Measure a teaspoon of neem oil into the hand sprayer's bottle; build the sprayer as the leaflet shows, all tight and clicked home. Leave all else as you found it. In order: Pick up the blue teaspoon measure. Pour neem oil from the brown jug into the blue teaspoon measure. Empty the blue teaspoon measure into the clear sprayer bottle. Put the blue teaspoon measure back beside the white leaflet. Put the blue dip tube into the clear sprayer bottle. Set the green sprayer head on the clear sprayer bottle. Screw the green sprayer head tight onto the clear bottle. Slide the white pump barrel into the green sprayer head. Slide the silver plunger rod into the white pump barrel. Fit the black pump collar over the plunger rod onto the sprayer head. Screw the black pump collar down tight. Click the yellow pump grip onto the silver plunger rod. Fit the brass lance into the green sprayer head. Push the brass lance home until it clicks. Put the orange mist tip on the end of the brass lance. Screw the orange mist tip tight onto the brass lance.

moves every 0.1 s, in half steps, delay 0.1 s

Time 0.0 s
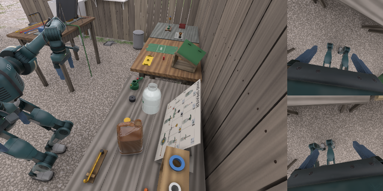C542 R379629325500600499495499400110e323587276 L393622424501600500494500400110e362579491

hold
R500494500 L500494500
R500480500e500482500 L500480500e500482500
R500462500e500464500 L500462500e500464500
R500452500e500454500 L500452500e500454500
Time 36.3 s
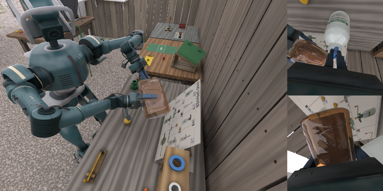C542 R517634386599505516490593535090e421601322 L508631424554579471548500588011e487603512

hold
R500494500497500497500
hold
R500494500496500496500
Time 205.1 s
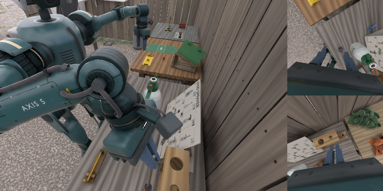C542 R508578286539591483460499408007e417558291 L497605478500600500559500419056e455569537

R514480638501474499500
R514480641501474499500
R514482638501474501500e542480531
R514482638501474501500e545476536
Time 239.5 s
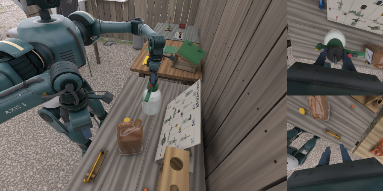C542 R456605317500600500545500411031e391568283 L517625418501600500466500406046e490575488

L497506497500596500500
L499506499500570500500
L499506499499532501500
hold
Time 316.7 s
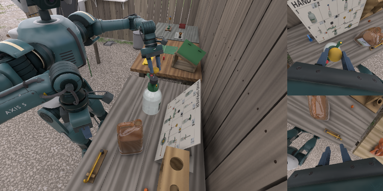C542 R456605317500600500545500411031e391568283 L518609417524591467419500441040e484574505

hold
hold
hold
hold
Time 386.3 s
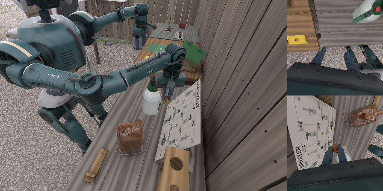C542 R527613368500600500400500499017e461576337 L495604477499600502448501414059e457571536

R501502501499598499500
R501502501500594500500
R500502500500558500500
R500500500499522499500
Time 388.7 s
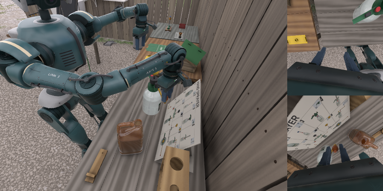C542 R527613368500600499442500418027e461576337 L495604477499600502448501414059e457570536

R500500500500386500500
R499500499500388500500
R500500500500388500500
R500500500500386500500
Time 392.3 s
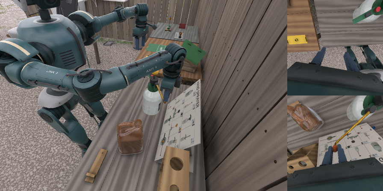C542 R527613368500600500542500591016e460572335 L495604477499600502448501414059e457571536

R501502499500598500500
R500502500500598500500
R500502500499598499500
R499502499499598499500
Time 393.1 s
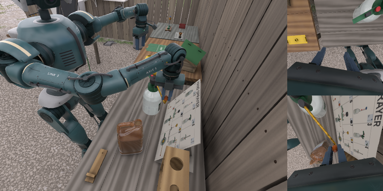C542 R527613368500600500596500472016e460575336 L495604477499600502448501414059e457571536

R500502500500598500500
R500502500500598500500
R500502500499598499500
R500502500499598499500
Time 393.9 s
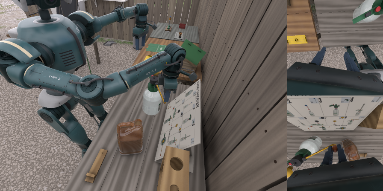C542 R527613368500600500495500400016e461578337 L495604477499600502448501414059e457571536

R500502500499598499500
R500502500500600500500
R500502500500598500500
R500500500500598500500
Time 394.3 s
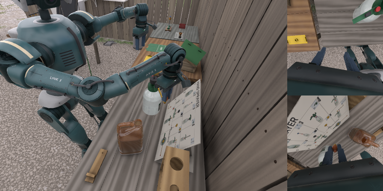C542 R527613368500600500424500435016e461581338 L495604477499600502448501414059e457571536

R501502501500598500500
R501502501499598499500
R501500501499600499500
R500502500500598500500
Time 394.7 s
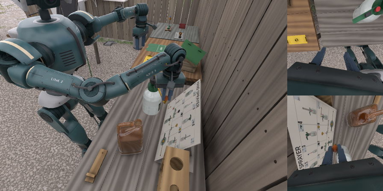C542 R527613368500600500400500499016e461583340 L495604477499600502448501414059e457571536

R500502500500600500500
R501500501499592499500
R501502501499558499500
R500502500500524500500
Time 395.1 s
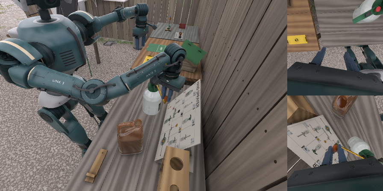C542 R527613368500600500423500564016e461585342 L495604477499600502448501414059e457571536

hold
hold
hold
R500500500
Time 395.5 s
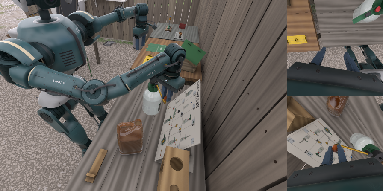C542 R527613368500600500430500572016e461585342 L495604477499600502448501414059e457571536

hold
R500500500500500500511
hold
hold
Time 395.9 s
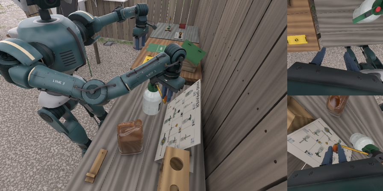C542 R527613368500600500430500571020e461585342 L495604477499600502448501414059e457571536

hold
R500500500500492500500
R500500500500454500500
R501500501500414500500
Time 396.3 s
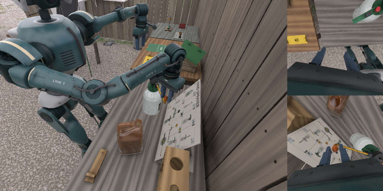C542 R527613368500600500429500570027e461585342 L495604477499600502448501414059e457571536

R500500500500392500500e501482487
R500500500500388500500
R501498499501388501500e498478487
R500500500501388501500
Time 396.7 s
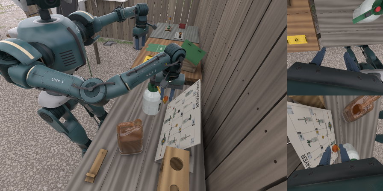C542 R527613368500600499400500508027e461583340 L495604477499600502448501414059e457571536

R500498500500388500500
R500500500500388500500
R500500500501388501500
R500500500501388501500
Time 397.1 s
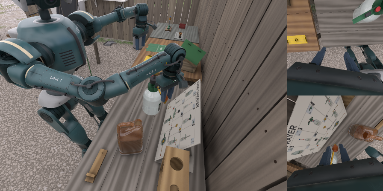C542 R527613368500600499426500433027e461580338 L495604477499600502448501414059e457571536

R500500500500388500500
R500500500500388500500e498488493
R500500500500388500500
R500498500500388500500
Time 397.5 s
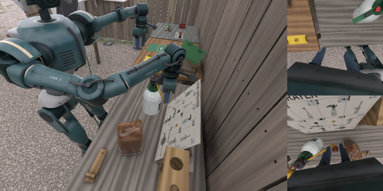C542 R527613368500600500497500400027e461579338 L495604477499600502448501414059e457571536

R500500500501388501500
R500500500499388501500
R500500500500388500500
R501500501500388500500
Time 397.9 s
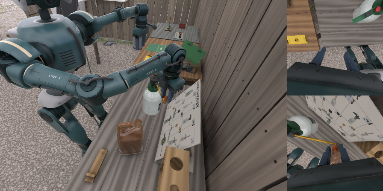C542 R527613368500600500570500429027e461577337 L495604477499600502448501414059e457571536

R500500500500388500500e501486496
R500500500500386500500
R500500500501386501500
R500500500501386501500
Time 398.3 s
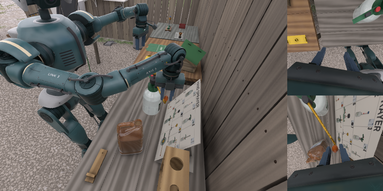C542 R527613368501600500600499502027e460575336 L495604477499600502448501414059e457571536

R500500500500388500500
R500500500500388500500
R500500500500390500500
R500500500500388500500
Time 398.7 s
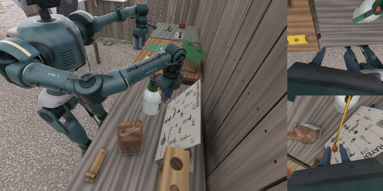C542 R527613368500600500568500574027e460575336 L495604477499600502448501414059e457571536

R500500500500386500500e498490496 Le500502500
R500500500500394500500
R500500500500432500500
R500500500500474500500
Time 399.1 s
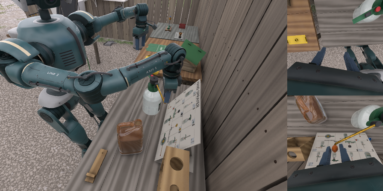C542 R527613368500600499495501600027e460574336 L495604477499600502448501414059e457571536

hold
hold
R500500500500500500473
hold
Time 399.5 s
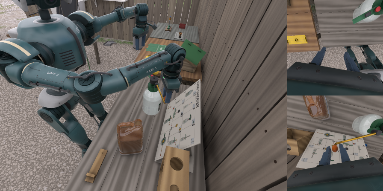C542 R527613368500600499483501599027e460574336 L495604477499600502448501414059e457571536

hold
R500500500
hold
hold
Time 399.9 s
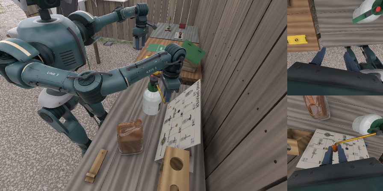C542 R527613368500600499483501599017e460574336 L495604477499600502448501414059e457571536

hold
R500500500500510500500
R500500500500544500500
R500500500500578500500
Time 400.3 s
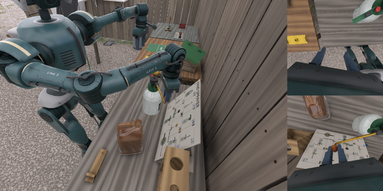C542 R527613368500600499486501599017e460574336 L495604477499600502448501414059e457571536

R500502500500594500500
R500502500500596500500
R500502500500596500500
R500504500499598499500
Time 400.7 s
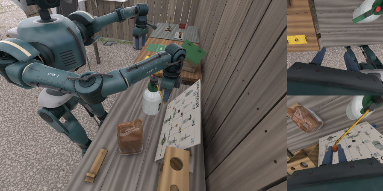C542 R527613368500600500546500589017e461575336 L495604477499600502448501414059e457571536

R500504500499598499500
R500502500500596500500
R500502500500598500500
R500502500500598500500
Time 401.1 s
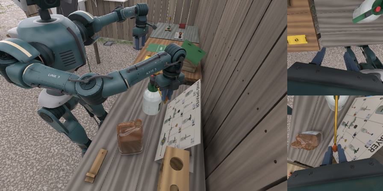C542 R527613368500600500592500538017e461577337 L495604477499600502448501414059e457571536

R500502500499596499500
R500502500499598499500
R500502500499598499500
R500502500500596500500
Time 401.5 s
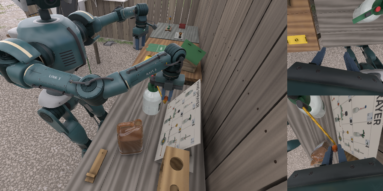C542 R527613368500600499595500469017e461578337 L495604477499600502448501414059e457571536

R500502500500598500500
R500502500499598499500
R500502500499596499500
R500500500499598499500
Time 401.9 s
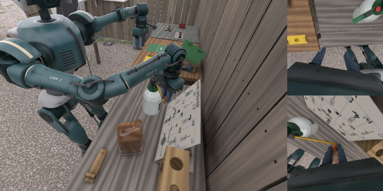C542 R527613368500600500553500415017e461580338 L495604477499600502448501414059e457571536

R500500500499598499500
R500502500499598499500
R500502500499598499500
R500500500499598499500
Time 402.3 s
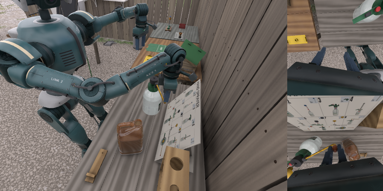C542 R527613368500600500485500401017e461582340 L495604477499600502448501414059e457571536

R500500500499598499500
R500502500499596499500
R500502500500598500500
R500500500500598500500
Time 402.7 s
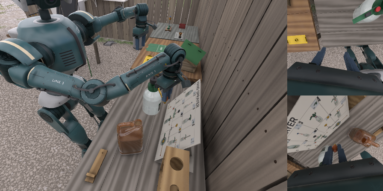C542 R527613368500600500424500435017e461585341 L495604477499600502448501414059e457571536

R500500500500598500500
R500502500499598499500
R500502500499598499500
R500500500500496500500
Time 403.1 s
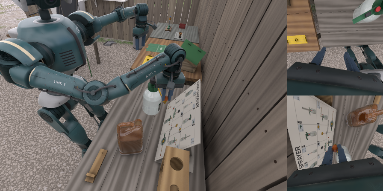C542 R527613368500600500400500499017e461587343 L495604477499600502448501414059e457571536

hold
hold
hold
hold
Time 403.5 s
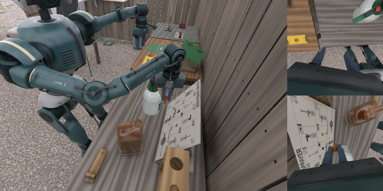C542 R527613368500600500400500497017e461587344 L495604477499600502448501414059e457571536

hold
hold
R500500500500514500500e500494494
R500500500500528500500e500488489
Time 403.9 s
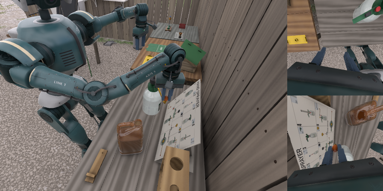C542 R527613368500600500400500497017e461587344 L495604477499600502448501414059e457571536

R501500499500534500500
R501500499500534500500e501488493
R501500499500536500500e501484490
R500500500500536500500
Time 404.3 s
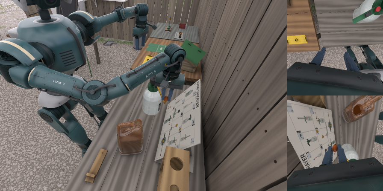C542 R527613368500600500402500519017e461585342 L495604477499600502448501414059e457571536

R500500500500536500500
R500500500500536500500e500498497
R500500500500536500500
R500500500500534500500
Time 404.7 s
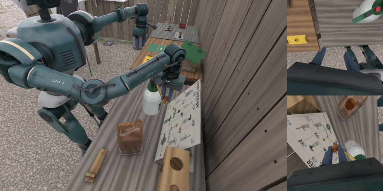C542 R527613368500600500410500543017e461584341 L495604477499600502448501414059e457571536

R500500500500522500500
hold
hold
hold
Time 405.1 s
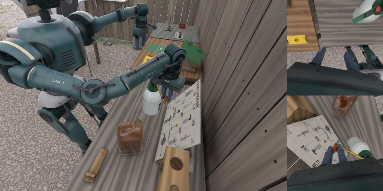C542 R527613368500600500418500557017e461584341 L495604477499600502448501414059e457571536

hold
hold
hold
hold
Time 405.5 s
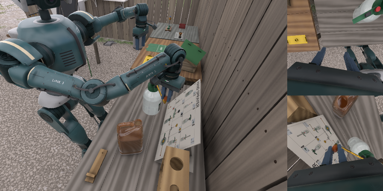C542 R527613368500600500418500557017e461584341 L495604477499600502448501414059e457571536

hold
hold
hold
hold
